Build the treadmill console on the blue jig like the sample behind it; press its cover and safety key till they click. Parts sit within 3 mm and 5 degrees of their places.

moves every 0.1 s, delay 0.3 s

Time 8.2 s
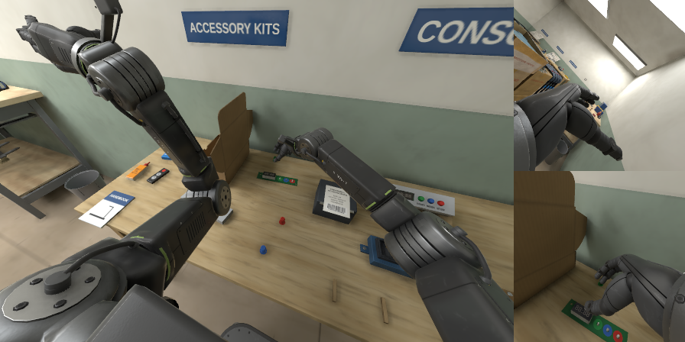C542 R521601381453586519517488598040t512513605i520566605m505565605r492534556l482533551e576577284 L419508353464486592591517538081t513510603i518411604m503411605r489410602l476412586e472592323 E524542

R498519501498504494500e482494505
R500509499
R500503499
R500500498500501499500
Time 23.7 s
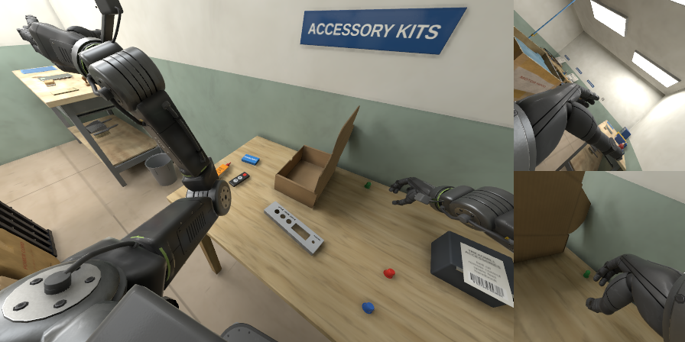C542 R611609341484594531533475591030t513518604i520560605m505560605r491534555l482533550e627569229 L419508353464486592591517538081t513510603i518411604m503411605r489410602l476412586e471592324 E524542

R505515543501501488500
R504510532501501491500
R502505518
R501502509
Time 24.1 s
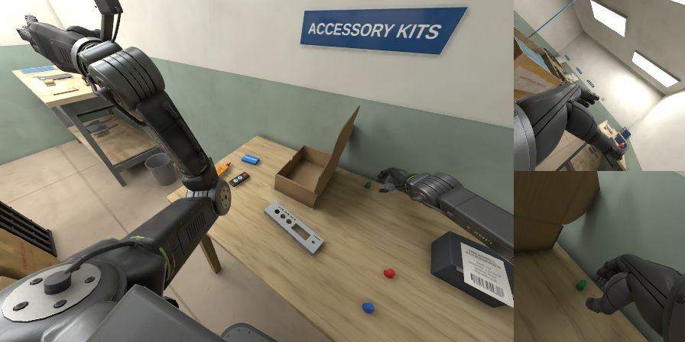C542 R615617360500595532530469590030t513518604i520560605m505560605r491534555l482533550e619573248 L419508353464486592591517538081t513510603i518411604m503411605r489410602l476412586e471592323 E524542

hold
hold
hold
hold
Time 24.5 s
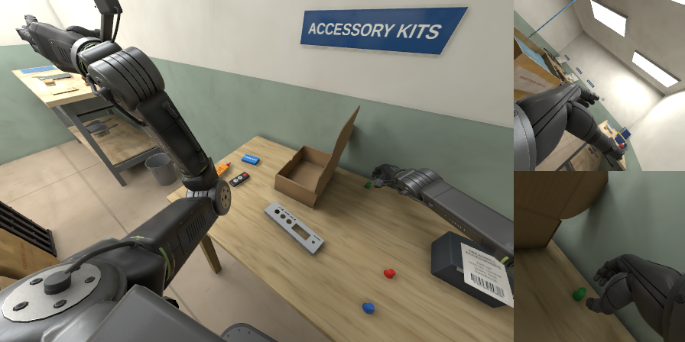C542 R616619366506594533528467590030t513518604i520560605m505560605r491534555l482533550e614575256 L419508353464486592591517538081t513510603i518411604m503411605r489410602l476412586e471592323 E524542

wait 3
R500499498
hold
hold
R500499499
hold
hold
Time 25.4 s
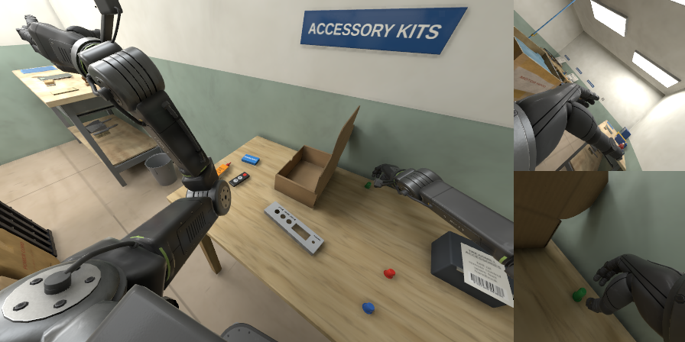C542 R616619366506594533528467590030t513518604i520560605m505560605r491534555l482533550e614575256 L419508353464486592591517538081t513510603i518411604m503411605r489410602l476412586e471592323 E524542

hold
R498502501
R496507504
R495513507500500499500
R494518508t500502500i500498500m500498500
R494519507t500508500i500492500m500492500
R496517504t500502500i500498500m500499500
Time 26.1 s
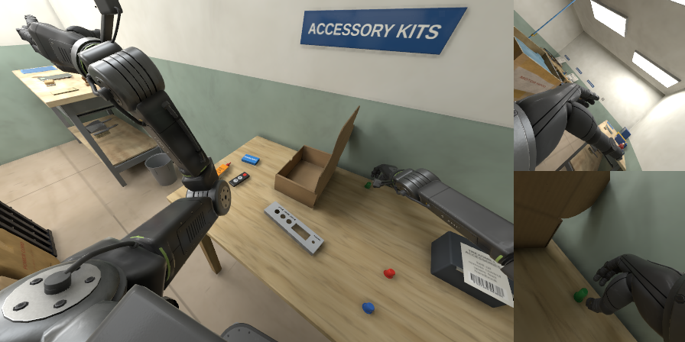C542 R616620367506594533528467590030t513518604i520560605m505560605r491534555l482533550e613575257 L419508353464486592591517538081t513510603i518411604m503411605r489410602l476412586e471592323 E524542

R498511501t500506499i499497499m500498499r500500499l500500499
R499506499t500503500i500496500m500496500r501500500l500500501
Ri500496500m500496500
Rt500502501i500497501m500496501
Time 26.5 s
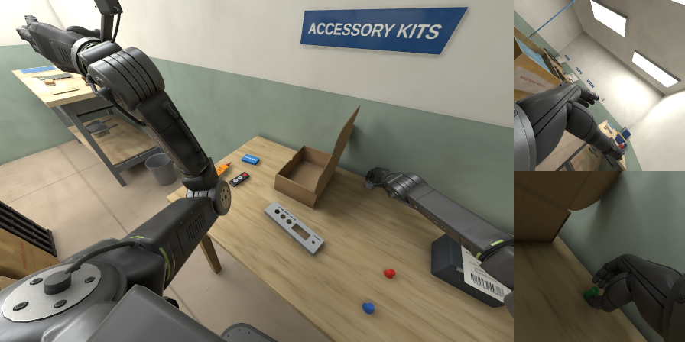C542 R614626370507594533528467590021t513522604i520556605m505556605r491534555l482533550e610578260 L419508353464486592591517538081t513510603i518411604m503411605r489410602l476412586e471592323 E524542

Rt500502500i500499500m500499500
Rt500504499i500498499m500498499r499500499l501500499
Rt500506498i500496499m500497499r499500498l501500498
Rt500504498i500497499r500500497
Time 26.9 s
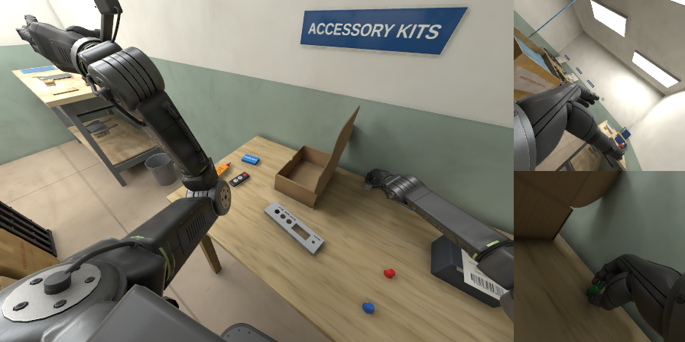C542 R614627370507594533528466590014t513526605i520552606m505552605r492534555l482533550e609579260 L419508353464486592591517538081t513510603i518411604m503411605r489410602l476412586e471592323 E524542

Rt500504499l500500498
Rr500500498l500500498
R500496499r500501498l500500498
R500491498t500505499l500500498
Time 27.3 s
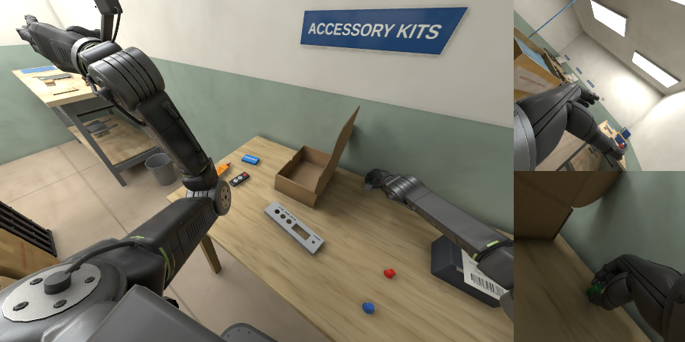C542 R614627370507594533528466590011t513527604i520550605m505551605r492533553l482533549e609579260 L419508353464486592591517538081t513510603i518411604m503411605r489410602l476412586e471592323 E524542

R502483493r500501498
R506474484m500497499l500501499
R511468472500502500500t501505499i499498500l500501499
R516467458500505501500t501506499
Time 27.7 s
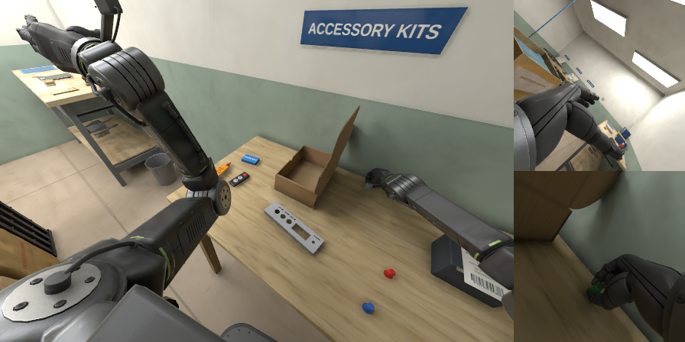C542 R614626370507594533528466590011t513527604i520550605m505551605r492534551l482533546e609579260 L419508353464486592591517538081t513510603i518411604m503411605r489410602l476412586e471592323 E524542

R521470447499507501500t501507498i499497499m500497499r500501499l500500499
R524472440499509501500i499496499m500496499e529483448
R524472438499511501500
R524471437499512501500t500507498i500496499
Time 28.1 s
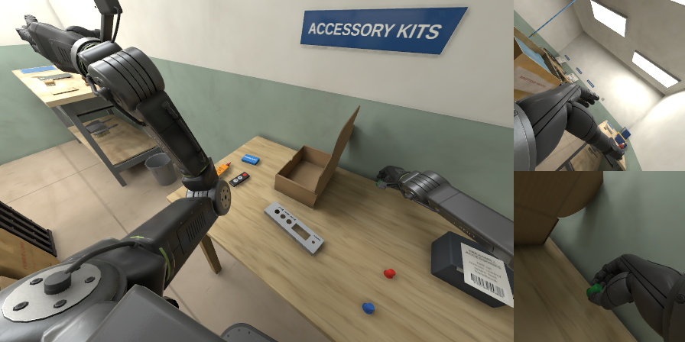C542 R618616360508594533531466589011t513527604i520550605m505551605r492535550l482534545e616575252 L419508353464486592591517538081t513510603i518411604m503411605r489410602l476412586e471592323 E524542

R522471438499512501500
R521471440498511501500
R517475448498510501500
R513480459499508501500
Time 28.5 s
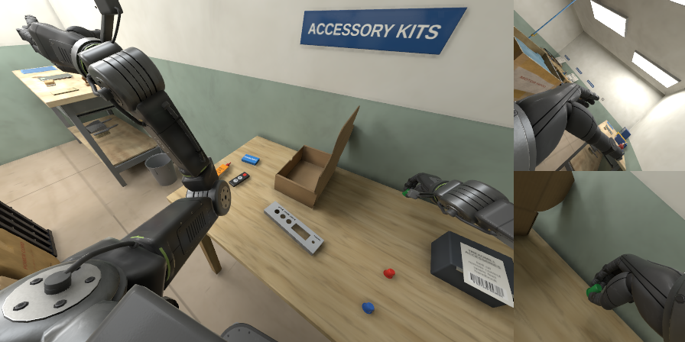C542 R626607340511594531542467585010t513527604i520550605m505550605r492535549l482534544e625569234 L419508353464486592591517538081t513510603i518411604m503411605r489410602l476412586e471592323 E524542

R508487473499505501500
hold
R501497494
hold
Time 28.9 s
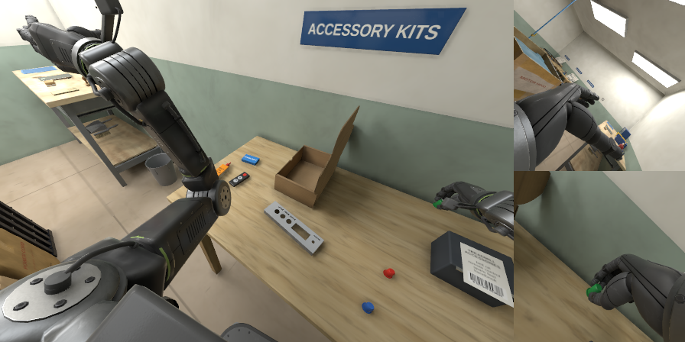C542 R632599324513595529551468580010t513527604i520550605m505550605r492535549l482534544e629565219 L419508353464485592591517538081t513510603i518411604m503411605r489410602l476412586e471592324 E524542

hold
hold
B497497496
B489489485
B478479470
